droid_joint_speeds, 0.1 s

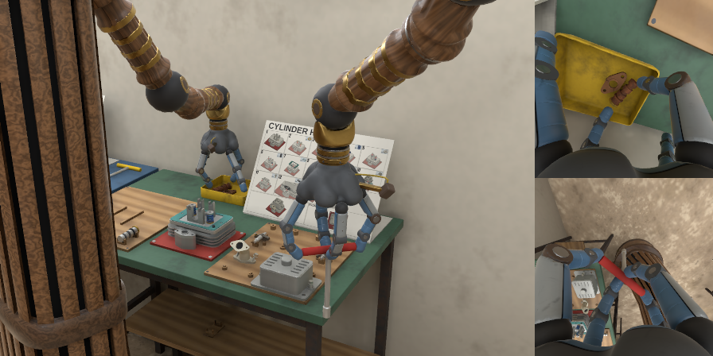R joints 74 91 -147 138 42 -56 -75, 315 -352 238, 0 0 -100, -91 42 0, 103, tips 0 -61 178, 14 0 178, 0 61 178, -13 0 178. L joints -1 29 49 59 -20 -81 -43, 638 502 36, 0 -4 -100, -100 3 0, 71, tips 0 45 179, 134 0 166, 0 -45 179, -137 0 165. Torso joints 662. Base. Camera -448 -1131 807, 58 73 -36, 79 -62 0

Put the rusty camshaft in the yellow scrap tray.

[0.00, 0.00, 0.00, 0.00, 0.00, 0.00, 0.00, 0.55, 0.000, 0.000, 0.000, 0.000, 0.000, 0.000, 0.000, 0.000, 0.000, 0.000, 0.000, 0.000, -0.09, -0.04, -0.02, 0.31, 0.04, -0.27, 0.00, 0.64, 0.000, 0.000, 0.000, 0.040, 0.000, -0.026, 0.000, 0.000, 0.000, -0.016, 0.000, -0.013, 0.000, 0.000, 0.000, 0.00]
